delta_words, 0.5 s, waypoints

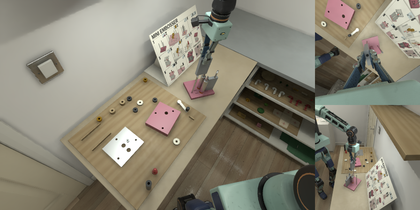R 228 484 575, 1 100 1, -29 -1 96, 15. Base. Camera 743, 4 83 56, 100 -4 0

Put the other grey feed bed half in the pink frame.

R left 1 down 80 tipaway 0 close 15 B500500500
